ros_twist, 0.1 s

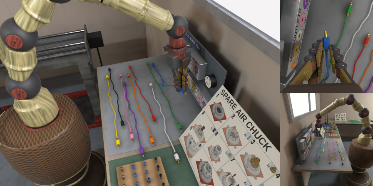R 653 -207 902, 5 -8 -100, -99 -13 -4, 14. Base. Camera 256 -801 1506, 24 71 -66, 91 -40 -9

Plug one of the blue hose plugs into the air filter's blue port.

twist: {linear: {x: 0.024, y: 0.132, z: 0.188}, angular: {x: 0.06, y: 0.05, z: 0.50}}
gripper: {position: 0.000}
cmd_vel: {linear: {x: 0.000, y: 0.000}, angular: {z: 0.00}}
